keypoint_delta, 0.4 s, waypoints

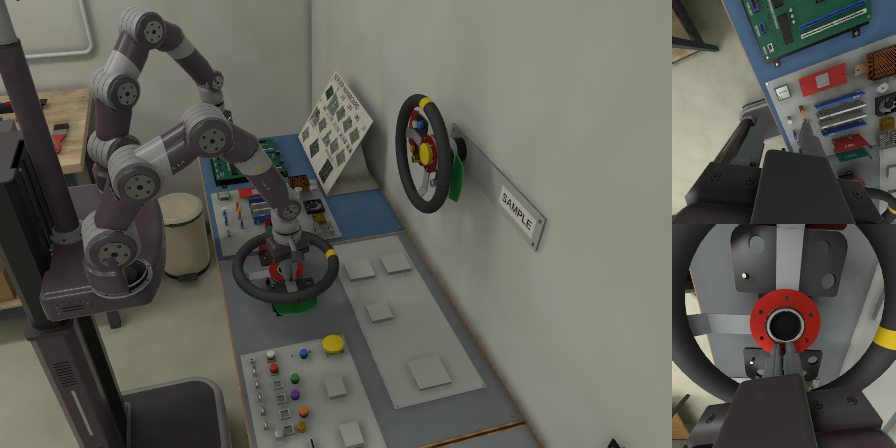R -101 984 1063, 0 100 1, 87 -1 49, 7. L -349 888 1534, 1 100 0, 97 -1 -24, 46. Base. Camera 1951, 1 61 79, 100 -2 0

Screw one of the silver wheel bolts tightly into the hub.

R501501500505499523495500478 L500500500501500500501500500 B500500500
